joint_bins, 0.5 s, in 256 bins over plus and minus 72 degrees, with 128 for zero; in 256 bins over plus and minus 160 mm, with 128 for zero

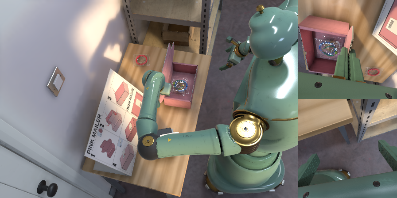R joints 1 72 -53 137 16 -70 -86, 302 -293 782, 53 2 -85, 10 -99 4, 110. L joints 93 37 -96 105 109 -80 14, 476 95 931, 6 -25 -97, 98 22 0, 2. Torso joints 319. Base. Camera 87 633 2153, 31 -35 -88, -88 -47 -12

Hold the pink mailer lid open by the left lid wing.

159 95 136 125 170 76 123 255 127 143 130 131 131 127 115 0 128 128 128 128
